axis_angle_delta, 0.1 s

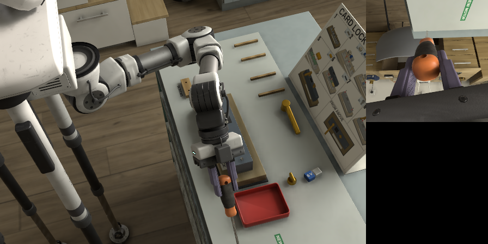R 520 -357 1068, 0 -60 -80, 98 16 -11, 31. Base. Camera 374 -911 2013, 8 64 -77, 97 -24 -10

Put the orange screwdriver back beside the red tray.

position: -0.7 -1.0 -4.0; rotation: -0.24 -0.60 -0.76 11.1; gripper: 2.3
base: 0.0 0.0 0.0
